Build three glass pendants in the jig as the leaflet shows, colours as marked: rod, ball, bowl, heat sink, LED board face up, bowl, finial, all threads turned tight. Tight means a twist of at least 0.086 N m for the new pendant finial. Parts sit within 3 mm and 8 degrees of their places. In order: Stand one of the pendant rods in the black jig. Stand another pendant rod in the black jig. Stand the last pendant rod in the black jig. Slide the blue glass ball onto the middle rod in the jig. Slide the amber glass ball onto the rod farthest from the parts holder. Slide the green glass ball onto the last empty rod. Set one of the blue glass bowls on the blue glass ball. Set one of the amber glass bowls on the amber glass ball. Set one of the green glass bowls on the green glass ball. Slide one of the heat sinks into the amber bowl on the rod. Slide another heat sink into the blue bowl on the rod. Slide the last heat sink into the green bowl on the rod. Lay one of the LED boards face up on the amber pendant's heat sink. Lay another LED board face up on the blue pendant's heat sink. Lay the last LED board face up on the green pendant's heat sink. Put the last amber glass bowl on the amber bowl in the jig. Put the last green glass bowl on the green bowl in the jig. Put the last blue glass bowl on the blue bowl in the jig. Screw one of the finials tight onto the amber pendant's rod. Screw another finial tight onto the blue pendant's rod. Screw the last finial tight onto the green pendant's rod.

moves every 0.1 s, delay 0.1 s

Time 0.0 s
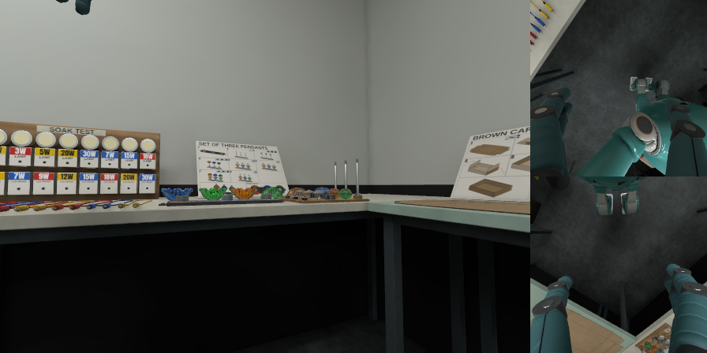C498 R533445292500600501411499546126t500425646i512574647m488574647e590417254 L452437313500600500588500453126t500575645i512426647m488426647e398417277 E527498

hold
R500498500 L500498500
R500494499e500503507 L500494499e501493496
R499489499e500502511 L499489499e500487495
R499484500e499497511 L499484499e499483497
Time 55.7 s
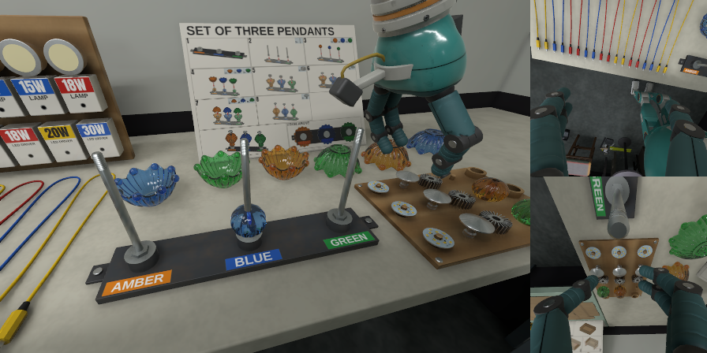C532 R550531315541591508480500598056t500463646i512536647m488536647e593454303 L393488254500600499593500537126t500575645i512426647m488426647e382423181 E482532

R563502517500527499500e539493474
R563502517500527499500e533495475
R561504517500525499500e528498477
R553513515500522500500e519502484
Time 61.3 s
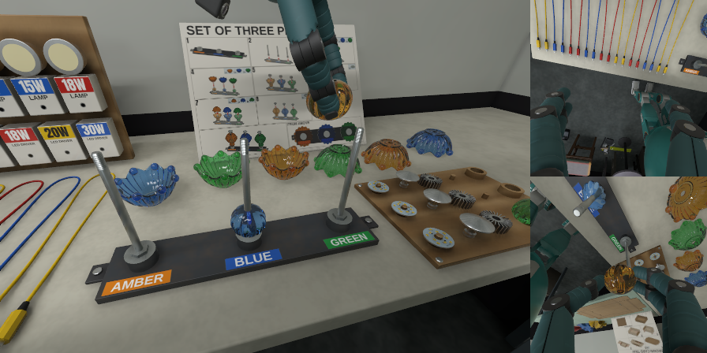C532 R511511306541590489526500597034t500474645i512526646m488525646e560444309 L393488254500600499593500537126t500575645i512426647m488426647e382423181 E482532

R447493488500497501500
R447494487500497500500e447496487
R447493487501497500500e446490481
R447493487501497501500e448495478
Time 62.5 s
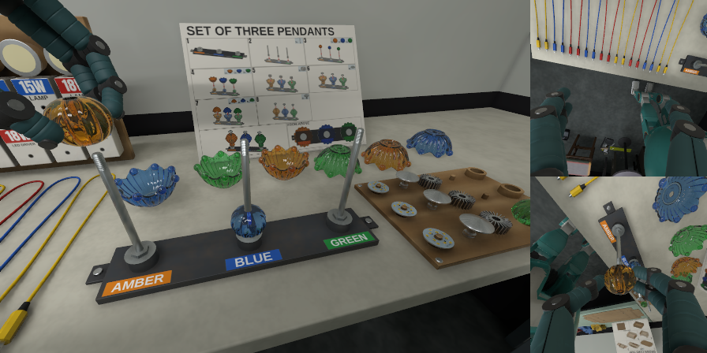C532 R461513294542590493516500599034t500474645i512526646m488525646e510449292 L393488254500600499593500537126t500575645i512426647m488426647e382423181 E482532

hold
R501502500
R501505500
R501507500
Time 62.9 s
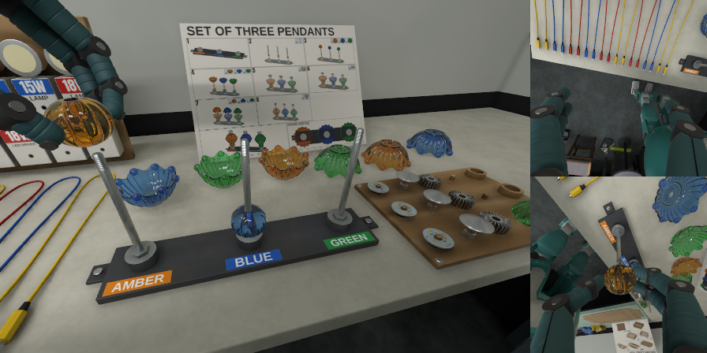C532 R461513294542591493516500599034t500474645i512526646m488525646e510449292 L393488254500600499593500537126t500575645i512426647m488426647e382423181 E482532

R500508499
R500512499
R500520500
R500531500
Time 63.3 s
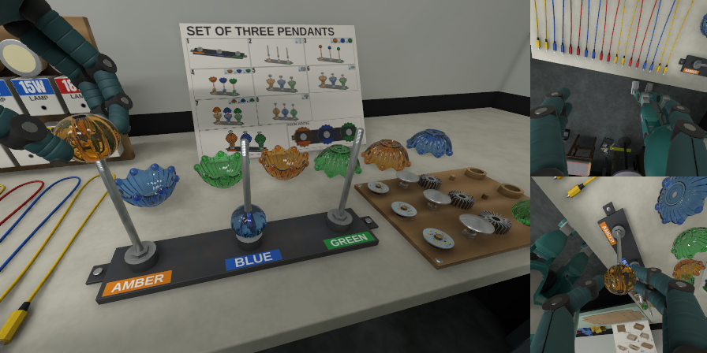C532 R462517294542591493516500599034t500474645i512526646m488525646e510452293 L393488254500600499593500537126t500575645i512426647m488426647e382423181 E482532

R500543500e495522499
R500548501
R499547500
R500539500
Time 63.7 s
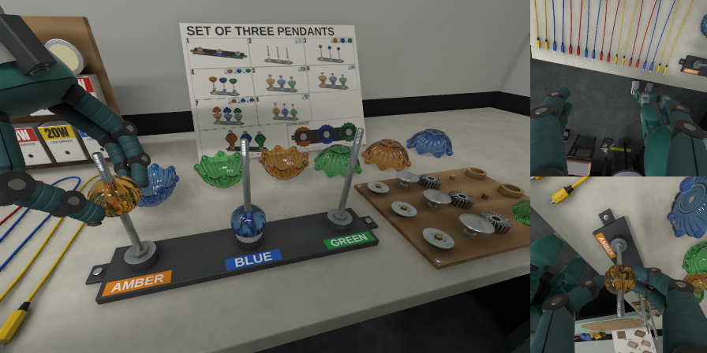C532 R462534294542590493516500599034t500474645i512526646m488525646e508461292 L393488254500600499593500537126t500575645i512426647m488426647e382423181 E482532

R500526500500499501500
R500513500
R500505500
R500501500
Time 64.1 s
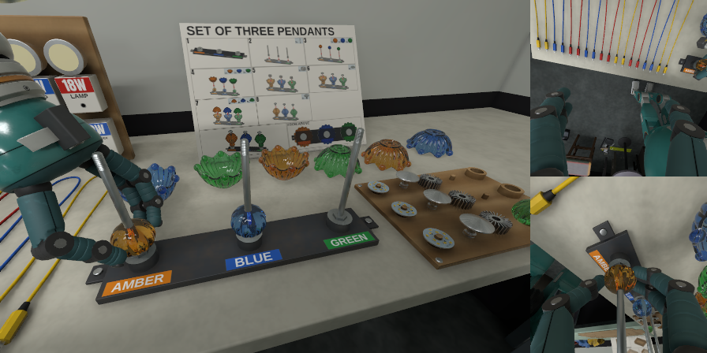C532 R462547294542591493516501599034t500474645i512526646m488525646e507469291 L393488254500600499593500537126t500575645i512426647m488426647e382423181 E482532

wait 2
Rt500506499i500495499m500494499
Rt500501500i500499500m500499500
Rt500499500i500501500m500501500
Rt500498500i500503500m500503500
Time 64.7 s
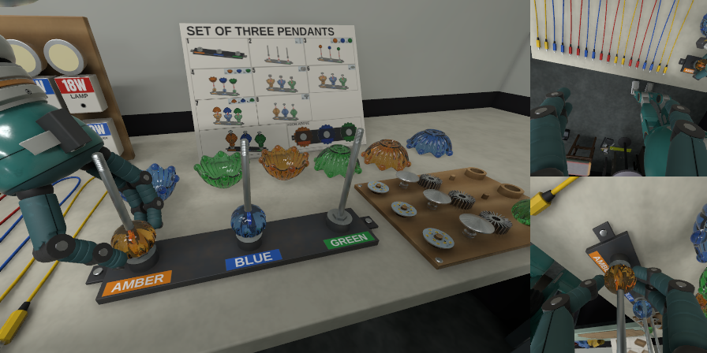C532 R462547294541591493516501599036t500473645i512527646m488526646e507469291 L393488254500600499593500537126t500575645i512426647m488426647e382423181 E482532

Rt500497500i500504500m500504500
Rt500494500i500506500m500506500
Rt500493500i500506500m500507500
hold
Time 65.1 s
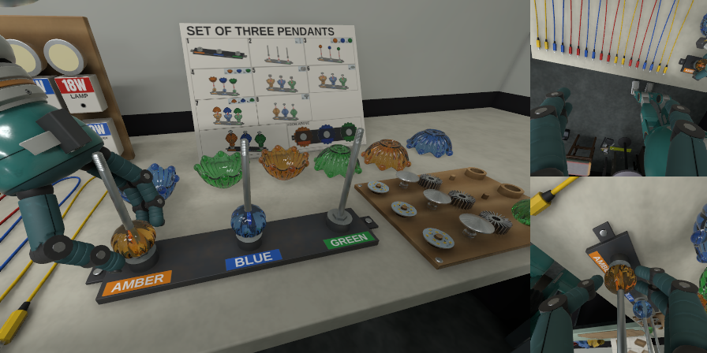C532 R462547294541591493516501599045t500469645i512531646m488531646e507469291 L393488254500600499593500537126t500575645i512426647m488426647e382423181 E482532

hold
Rt500498500
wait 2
R500490500t500498500i500501500m500501500
R500478500
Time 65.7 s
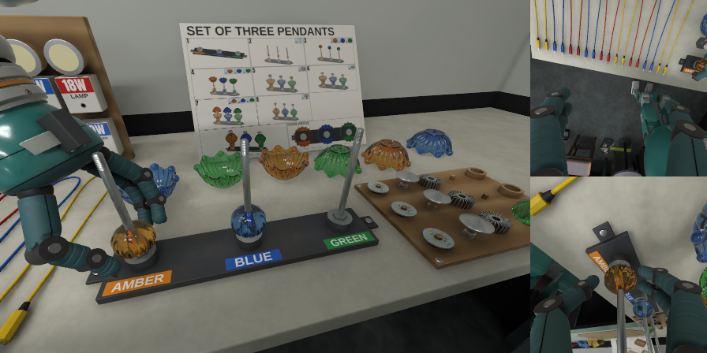C532 R462547294541591493516501599053t500464645i512534646m488535646e507469291 L393488254500600499593500537126t500575645i512426647m488426647e382423181 E482532

R500461501e504473503
R503450500e507465504
R512444502500498500500
R525449503500495499500
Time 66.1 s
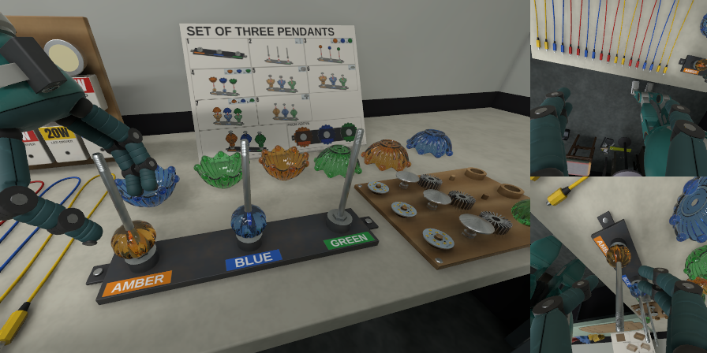C532 R462532295541591493516500599055t500463645i512535646m488535646e510459293 L393488254500600499593500537126t500575645i512426647m488426647e382423181 E482532

R540462505500492499500
R552477506500490500500
R559490507499489500500e555480521
R561497508499488499500
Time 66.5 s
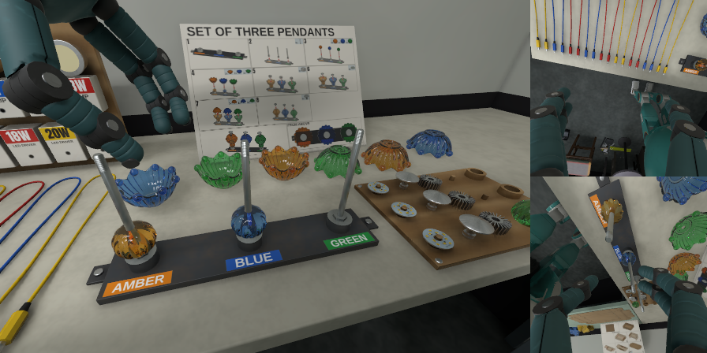C532 R478515296542591499504500600055t500463645i512535646m488535646e526446301 L393488254500600499593500537126t500575645i512426647m488426647e382423181 E482532

R562500507499488499500
R562500507500488500500
R561500507500488499500
R561501507499488499500e558493499
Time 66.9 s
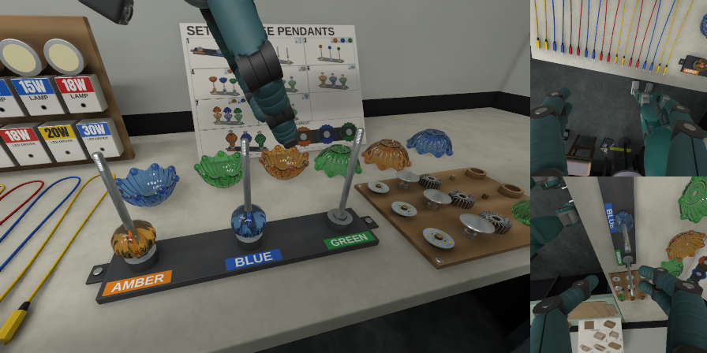C532 R504514300541591506486500599055t500463645i512535646m488535646e551440307 L393488254500600499593500537126t500575645i512426647m488426647e382423181 E482532

R561501507499488499500e561493494
R561500507500488500500e563494488
R561500507500488500500
R560500509500488499500
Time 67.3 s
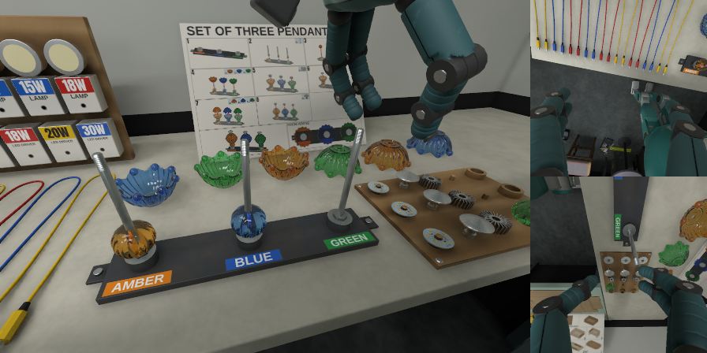C532 R531514303539591513469500595055t500463645i512535646m488535646e578437304 L393488254500600499593500537126t500575645i512426647m488426647e382423180 E482532

R558500515500488499500
R558500521500488500500
R558500521500489500500
R559500518500489499500
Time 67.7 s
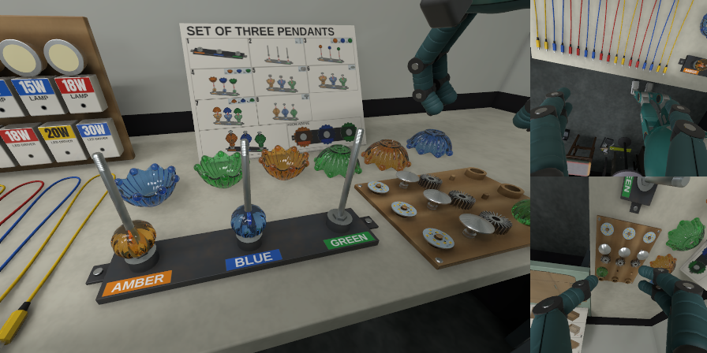C532 R556514309536591520452500588055t500463645i512535646m488535646e606439291 L393488254500600499593500537126t500575645i512426647m488426647e382423181 E482532

R560502513500489499500
R559506509500489500500
R553515505500490500500
R545524503501492500500
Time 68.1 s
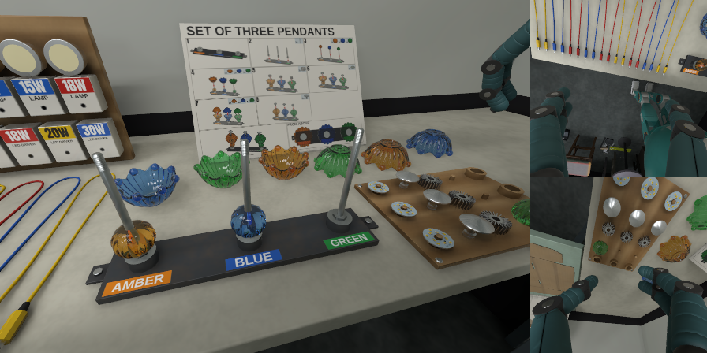C532 R582516315533591525439500579055t500463645i512535646m488535646e627442269 L393488254500600499593500537126t500575645i512426647m488426647e382423181 E482532

R531533500500494500500
R518538497500496500500
R506539490
R499537484
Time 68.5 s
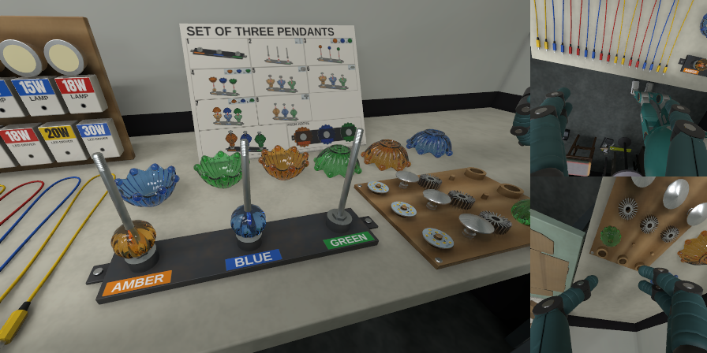C532 R596529316530591529431500573055t500463645i512535646m488535646e633444259 L393488254500600499593500537126t500575645i512426647m488426647e382423181 E482532

R497531487
R498523493
R499513498
hold
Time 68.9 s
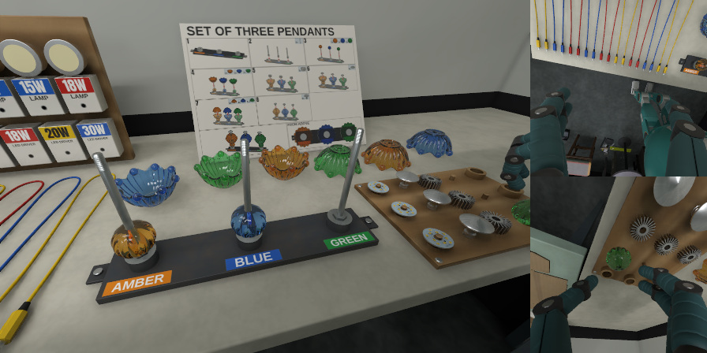C532 R596543311530591529431500573055t500463645i512535646m488535646e631447264 L393488254500600499593500537126t500575645i512426647m488426647e382423181 E482532

hold
hold
R501509500
R502518500
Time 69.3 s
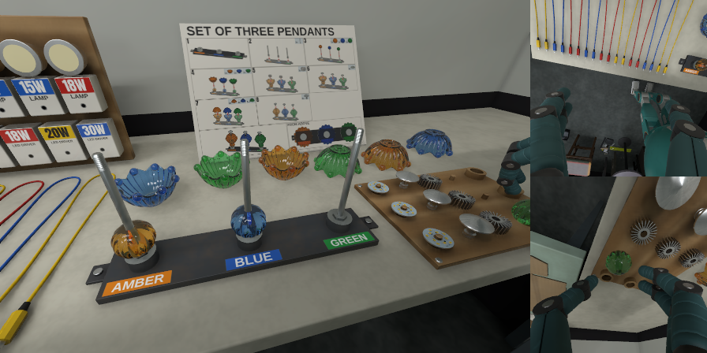C532 R596544311530591529431500573055t500463645i512535646m488535646e631447265 L393488254500600499593500537126t500575645i512426647m488426647e382423181 E482532

R501521500e493504514
R500518500
R499510500
hold
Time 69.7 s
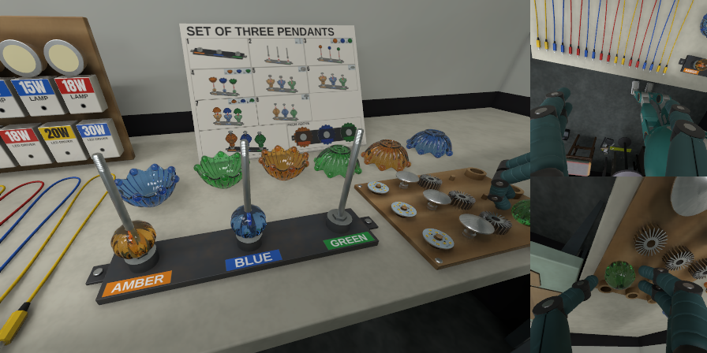C532 R596552311530591529431500573055t500463645i512535646m488535646e629449270 L393488254500600499593500537126t500575645i512426647m488426647e382423181 E482532

hold
hold
R500500501t500508500i500492500m500492500
Rt500512500i500489500m500488500
Rt500512500i500488500m500488500
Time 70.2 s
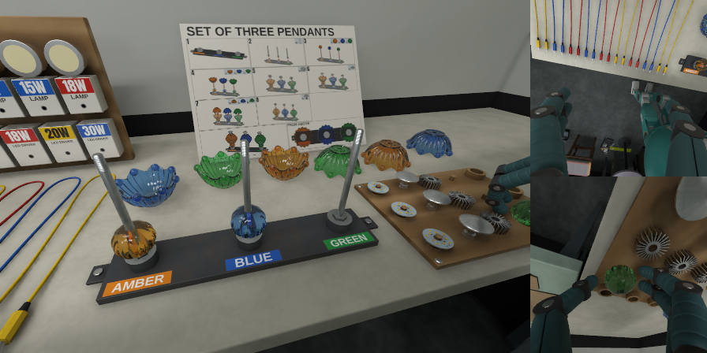C532 R596553311530591529431500573053t500464645i512534646m488534646e628449271 L393488254500600499593500537126t500575645i512426647m488426647e382423181 E482532

R501500500t500511500i500490500m500490500
Rt500501500i500499500m500500499
Rt500504498i500498499m500498499
Rt500508497i500494498m500494498
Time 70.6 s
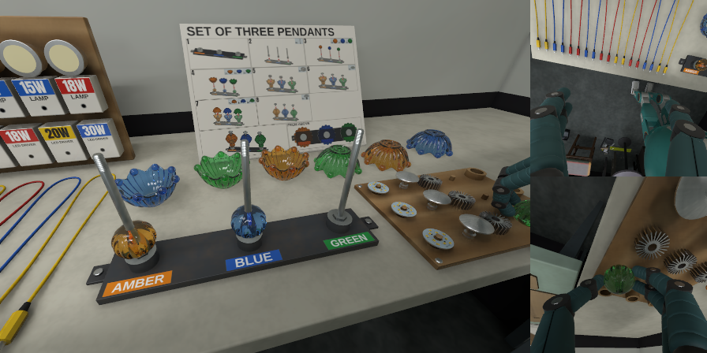C532 R596552311530591529431500573036t500473646i512526647m488526647e629449270 L393488254500600499593500537126t500575645i512426647m488426647e382423181 E482532

hold
Rt500510498i500491498m500491498
Rm500491498
Rt500510497i500491498
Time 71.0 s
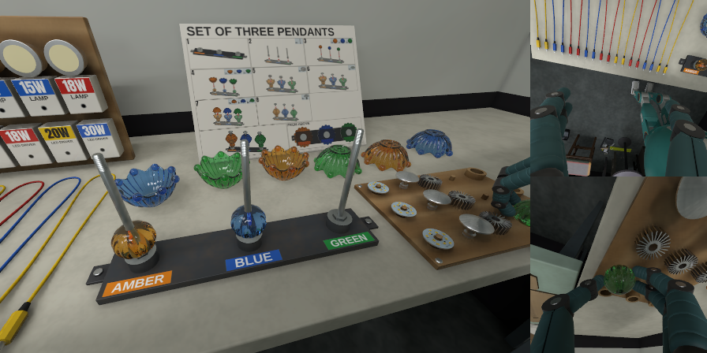C532 R596553311530591529431500573035t500474645i512526646m488526646e629449270 L393488254500600499593500537126t500575645i512426647m488426647e382423181 E482532

Rm500491498
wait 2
R500495501
R500485501
R494476507500499500500
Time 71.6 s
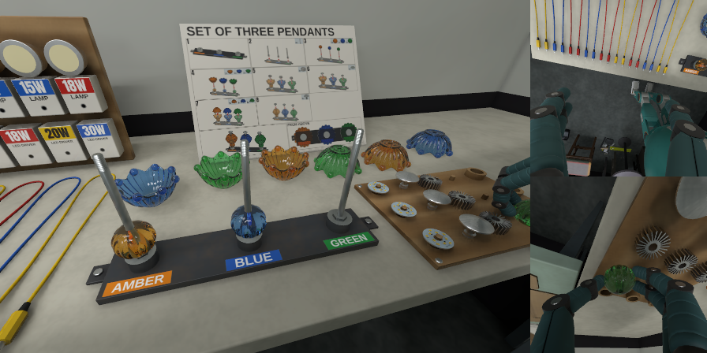C532 R596552311530591529431500573035t500474645i512526646m488526646e629449270 L393488254500600499593500537126t500575645i512426647m488426647e382423181 E482532

R484470515500498500500
R471470519500496499500
R459475514500495499500
R452479508500495500500
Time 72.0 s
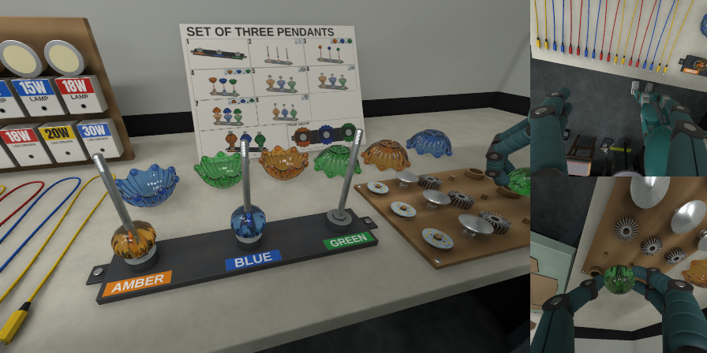C532 R590540316530591530429500571035t500474645i512526646m488525646e628447270 L393488254500600499593500537126t500575645i512426647m488426647e382423181 E482532

R451480503500496500500
R451480500500496500500e471493532
R451480499500495500500e466491531
R450479497500495500500e465491529
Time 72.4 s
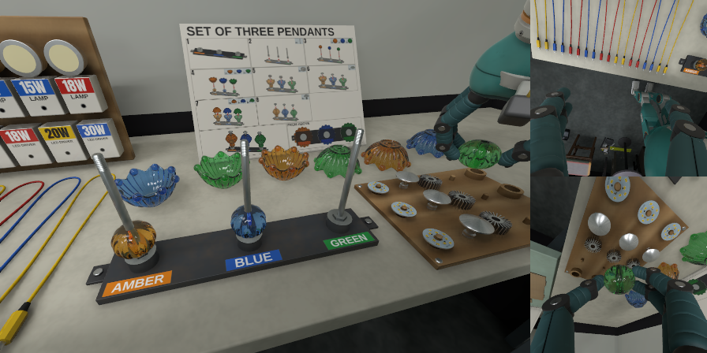C532 R569531318528591532425500566035t500474645i512526646m488525646e617445284 L393488254500600499593500537126t500575645i512426647m488426647e382423181 E482532

R450479494500495500500e463491527
R452480491500495500500e462489524
R453479488500495500500e461489521
R455477486500495500500e461487516
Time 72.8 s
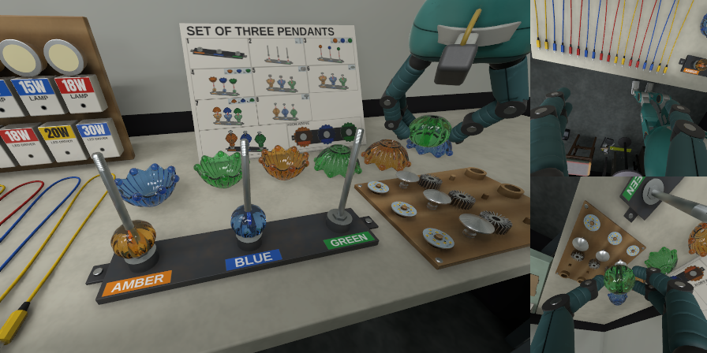C532 R547522316525591534420500560035t500474645i512526646m488525646e601441295 L393488254500600499593500537126t500575645i512426647m488426647e382423181 E482532

R457477483500495500500e461486513
R465483486500495500500e467488509
R476494493
R486499498500499501500
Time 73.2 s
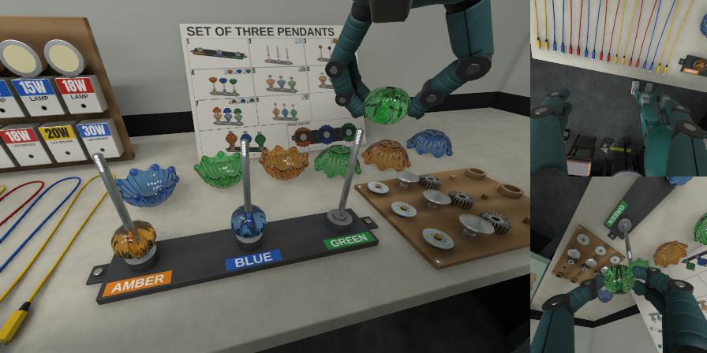C532 R529513309523590536415500553035t500474645i512526646m488525646e585436301 L393488254500600499593500537126t500575645i512426647m488426647e382423181 E482532

hold
hold
hold
hold
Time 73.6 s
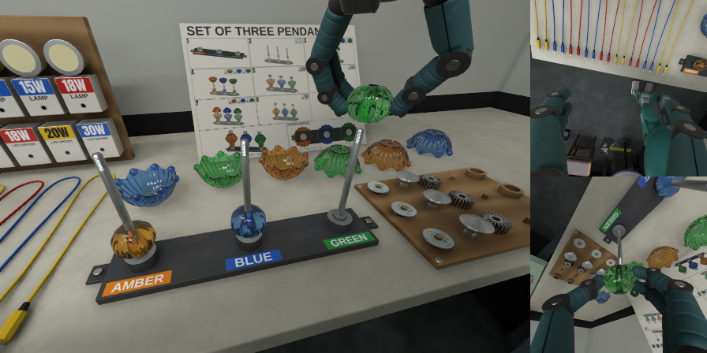C532 R526513309522591536415500553035t500474645i512526646m488525646e581435302 L393488254500600499593500537126t500575645i512426647m488426647e382423181 E482532

R499503501
R499505502
R500505502
R500504501500499500500
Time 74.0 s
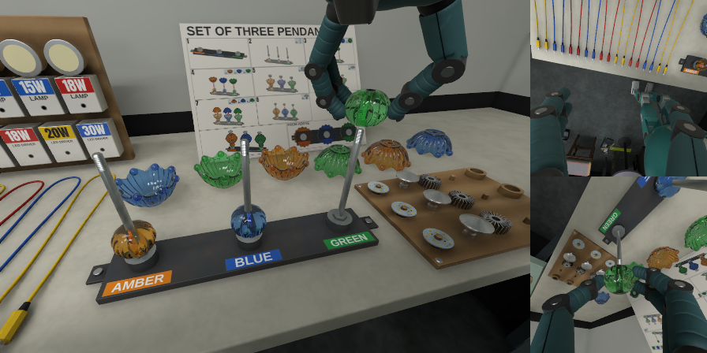C532 R526514309522591536415500553035t500474645i512526646m488525646e581436303 L393488254500600499593500537126t500575645i512426647m488426647e382423181 E482532

R500504500
R500507499
R500515499
R500525500
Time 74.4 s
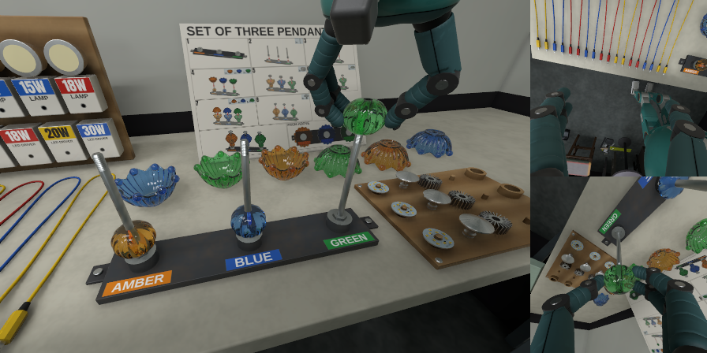C532 R525517309522591536414500552035t500474645i512526646m488525646e581438303 L393488254500600499593500537126t500575645i512426647m488426647e382423181 E482532

R500537500
R500547500e488527510
R500549500e488529509
R500544500e490528507
